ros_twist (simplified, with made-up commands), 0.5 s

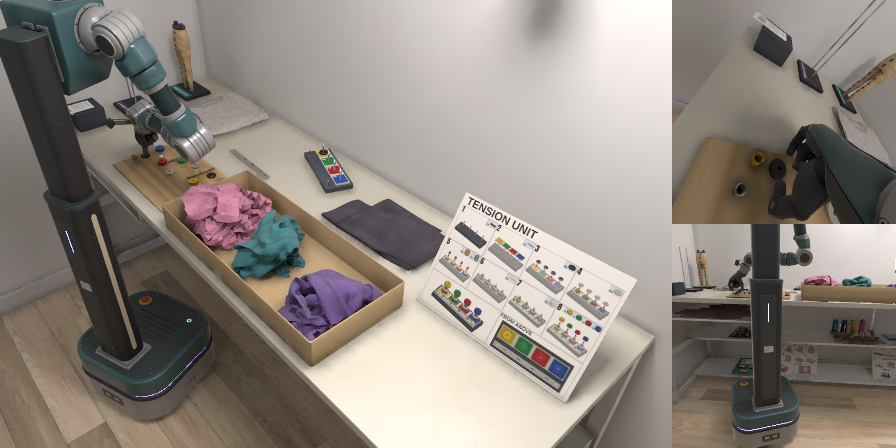R 293 115 823, -1 0 -100, 66 75 -1, 22, tips 16 21 107, 16 73 107, 6 43 74, -10 40 66, -22 39 60. Base. Camera -912 -1323 1827, 70 39 -60, 48 -87 0

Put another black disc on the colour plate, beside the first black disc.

twist: {linear: {x: 0.002, y: 0.002, z: -0.021}, angular: {x: 0.00, y: 0.00, z: 0.00}}
gripper: {position: 0.022}
thumb: {thumb_x: 0.000, thumb_y: 0.000, thumb_z: 0.000}
index: {index_x: 0.000, index_y: 0.000, index_z: 0.000}
middle: {middle_x: 0.000, middle_y: 0.000, middle_z: 0.000}
ring: {ring_x: 0.000, ring_y: 0.000, ring_z: 0.000}
little: {little_x: 0.000, little_y: 0.000, little_z: 0.000}
cmd_vel: {linear: {x: 0.000, y: 0.000}, angular: {z: 0.000}}
